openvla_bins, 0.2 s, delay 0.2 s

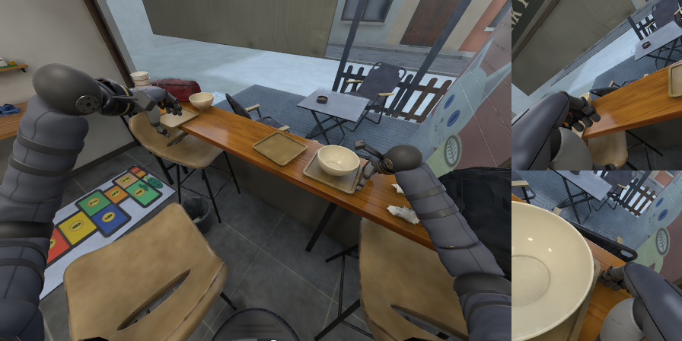R 403 29 645, -11 65 76, 60 -56 57, 96, tips 14 -12 123, 21 106 124, 4 106 126, -12 107 122, -28 105 102. L -236 -136 480, 8 40 91, -20 90 -38, 60, tips 15 -9 124, 21 -85 125, 4 -84 125, -12 -85 122, -28 -87 109. Base. Head 0 45. Camera 1495, 0 -71 -71

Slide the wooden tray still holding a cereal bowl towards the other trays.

118 123 133 128 128 128 255 130 128 128 129 127 129 128 128 128 128 128 128 128 128 128 128 128 128 128 128 128 161 128 128 128 128 128 128 128 128 128 128 128 128 128 128 128 128 128 128 128 128
